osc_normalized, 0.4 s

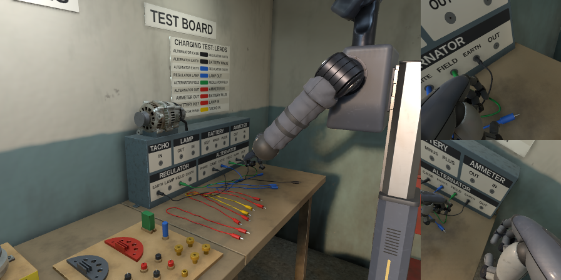R 397 -332 237, 0 22 -98, 100 0 0, 9, tips 18 30 107, 18 64 108, 6 44 74, -10 40 66, -22 39 59. L 514 -146 43, -9 -31 -95, -97 25 1, 26, tips 16 -18 107, 16 -76 109, 6 -43 74, -10 -40 66, -21 -39 60. Base. Camera -129 1115 496, 59 -78 -21, -80 -60 0

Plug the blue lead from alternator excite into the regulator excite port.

[0.000, 0.000, 0.000, 0.000, 0.000, 0.000, 0.83, 0.000, 0.000, 0.000, 0.000, 0.000, 0.000, 0.000, 0.000, 0.000, 0.000, 0.000, 0.000, 0.000, 0.000, 0.000, -0.052, -0.075, -0.076, 0.058, 0.068, -0.092, 0.81, 0.009, -0.036, 0.006, 0.005, 0.039, 0.001, 0.000, 0.000, 0.000, 0.000, 0.000, 0.000, 0.000, 0.000, 0.000, 0.000, 0.000, 0.000]
